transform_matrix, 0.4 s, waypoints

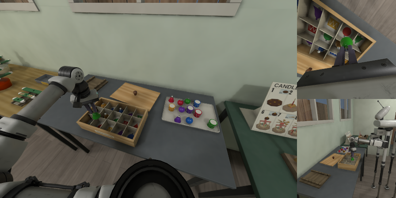R 579 342 148, -1 0 -100, -52 86 1, 12. Base. Camera 252 6 582, 71 5 -70, 8 -100 0
matrix: -0.855 -0.518 -0.013 0.579 -0.518 0.855 0.001 0.342 0.011 0.007 -1.000 0.148; gripper: 0.012
base: 0.000 0.000 0.000

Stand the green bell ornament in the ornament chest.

matrix: -0.859 -0.512 0.002 0.574 -0.512 0.859 0.008 0.402 -0.005 0.006 -1.000 0.137; gripper: 0.009
